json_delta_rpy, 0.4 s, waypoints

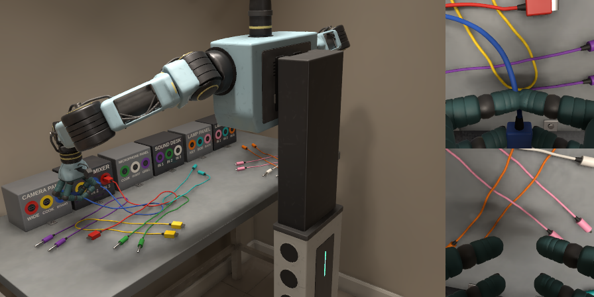R 332 -367 141, 0 0 -100, -26 97 0, 24, tips 19 -20 109, 19 20 109, -19 20 109, -19 -20 109. L 453 377 78, -1 -1 -100, 1 100 -1, 0, tips 19 4 106, 19 -5 106, -19 -15 108, -19 15 108. Base. Camera -643 980 641, 62 -71 -33, -77 -64 -4

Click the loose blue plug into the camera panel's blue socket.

{"right": {"position": {"x": 0.6, "y": -1.1, "z": -0.7}, "rotation": {"roll": 0.1, "pitch": 0.0, "yaw": 0.0}, "grip": 0.22, "thumb": {"thumb_x": 0.0, "thumb_y": -0.1, "thumb_z": 0.1}, "index": {"index_x": 0.0, "index_y": 0.2, "index_z": 0.1}, "middle": {"middle_x": 0.0, "middle_y": -0.2, "middle_z": -0.3}, "ring": {"ring_x": 0.0, "ring_y": 0.3, "ring_z": -0.4}}, "left": {"position": {"x": 20.5, "y": 2.9, "z": -23.1}, "rotation": {"roll": 0.5, "pitch": -0.5, "yaw": 0.4}, "thumb": {"thumb_x": 0.0, "thumb_y": -13.0, "thumb_z": -12.2}, "index": {"index_x": 0.0, "index_y": 19.2, "index_z": -19.9}, "middle": {"middle_x": 0.0, "middle_y": 22.6, "middle_z": -22.2}, "ring": {"ring_x": 0.0, "ring_y": -22.6, "ring_z": -22.3}}, "base": {"forward": 0.2, "left": 0.0, "turn_left": 0.0}}
